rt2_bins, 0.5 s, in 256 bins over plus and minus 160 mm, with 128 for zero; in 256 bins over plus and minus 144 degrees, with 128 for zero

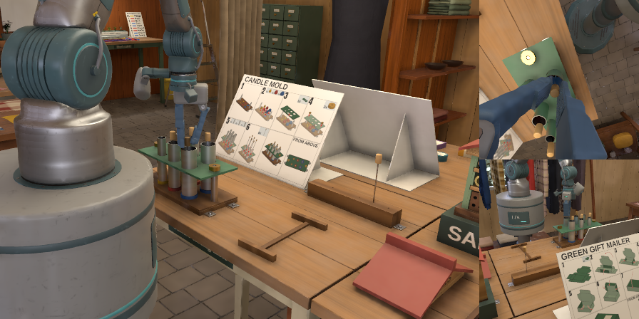R 303 326 168, 0 -3 -100, -96 27 0, 14. Base. Camera 60 -791 522, 31 89 -33, 95 -32 3

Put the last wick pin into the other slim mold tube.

0 126 129 131 128 128 128 181 128 128 128
